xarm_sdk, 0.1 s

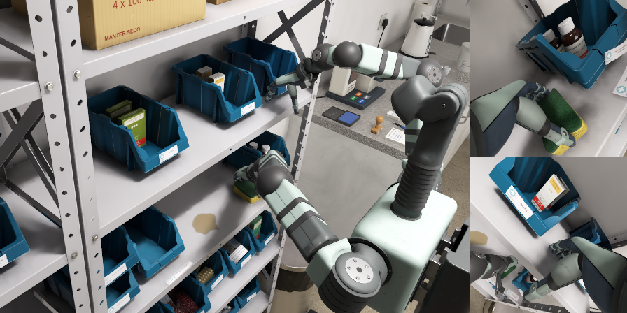R 501 -175 383, 0 0 -100, 100 0 0, 81, tips 13 -10 103, 18 89 104, 3 90 105, -11 90 102. L 578 -188 30, -1 -22 -98, -96 26 -5, 81, tips 13 12 103, 18 -85 105, 3 -85 105, -11 -85 102. Camera -72 891 1012, 46 -68 -57, -79 -61 9
right.set_servo_cartesian([501.0, -175.5, 383.3, -179.9, 0.0, 90.0])
right.set_gripper_position(850)
right.move_thumb(12.5, -10.3, 103.3)
right.move_index(17.8, 89.0, 104.3)
right.move_middle(3.3, 89.6, 105.3)
right.move_ring(-10.6, 89.9, 102.2)
left.set_servo_cartesian([578.1, -187.5, 30.4, -176.9, -12.4, -105.8])
left.set_gripper_position(850)
left.move_thumb(13.0, 11.9, 102.6)
left.move_index(17.6, -85.2, 104.7)
left.move_middle(3.4, -84.9, 104.7)
left.move_ring(-10.5, -84.7, 102.0)

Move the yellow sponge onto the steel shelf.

right.set_servo_cartesian([500.9, -175.4, 383.4, -179.9, 0.0, 90.0])
left.set_servo_cartesian([578.0, -187.4, 30.2, -176.9, -12.4, -105.8])
left.set_gripper_position(723)
left.move_thumb(13.0, 7.9, 104.6)
left.move_index(17.6, -82.7, 105.7)
left.move_middle(3.4, -83.2, 104.8)
left.move_ring(-10.5, -83.4, 102.0)
